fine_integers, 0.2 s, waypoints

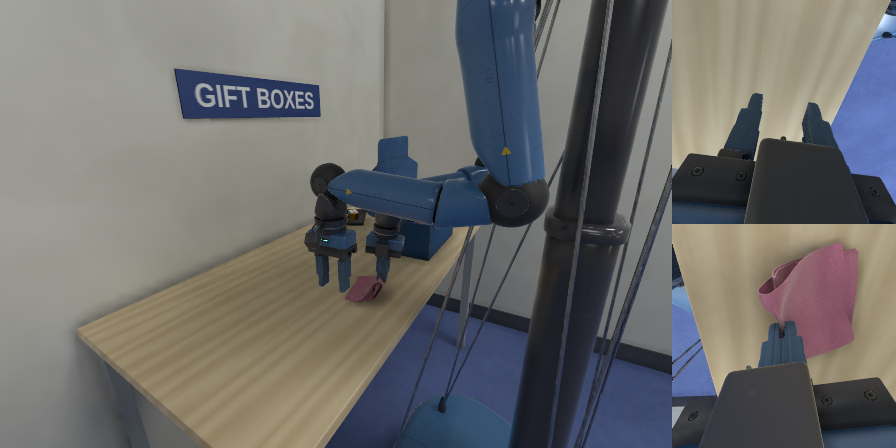R 294 37 58, 7 2 -100, 96 25 7, 4. L 305 248 136, 0 0 -100, -100 -3 0, 44. Base. Camera -65 743 471, 56 -77 -31, -82 -57 -4
29356,3720,5825,18928,24529,865,375,30450,24840,13561,22538,-21838,-23,4405,0,0,0

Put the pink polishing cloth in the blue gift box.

30080,3265,7501,20395,23326,944,536,30431,24835,13581,22538,-21838,-21,4405,5,9,1
